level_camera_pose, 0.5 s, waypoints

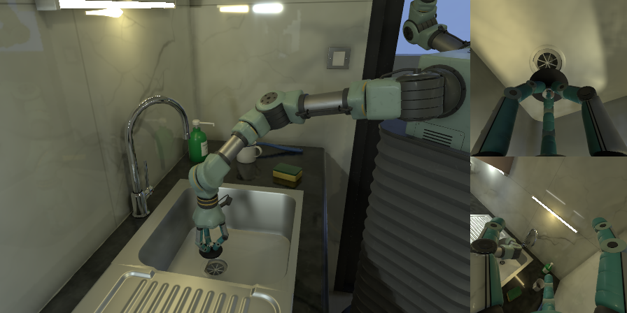R 394 -109 1066, -97 7 -24, -24 -4 97, 142, tips 0 -82 147, 71 41 147, -71 41 147. L -88 654 804, 0 100 1, 99 0 -17, 12, tips 0 14 146, 12 -8 146, -12 -7 146. Camera 1434, -1 41 91, 100 2 0
R599473516403507476476496597142t500500500i500500500m500500500 L478664451500600501599500483012t500500500i500500500m500500500

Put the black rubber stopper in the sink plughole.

R598473516403507476476496597142 L479672453500600501599500484000t500484492i482515487m519510488
